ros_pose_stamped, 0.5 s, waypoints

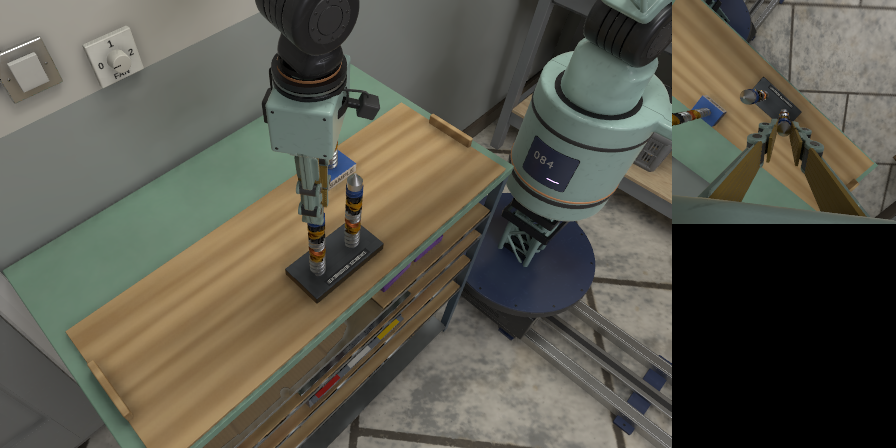R 810 -122 227, 0 0 -100, 83 56 0, 25. Camera 1145 269 858, -42 -43 -80, -72 69 0
pose: {position: {x: 0.8099, y: -0.1220, z: 0.2271}, orientation: {x: 0.467, y: 0.884, z: -0.001, w: 0.000}}
gripper: {position: 0.0250}

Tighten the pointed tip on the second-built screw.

pose: {position: {x: 0.8099, y: -0.1220, z: 0.2270}, orientation: {x: 0.779, y: 0.627, z: -0.001, w: 0.000}}
gripper: {position: 0.0155}
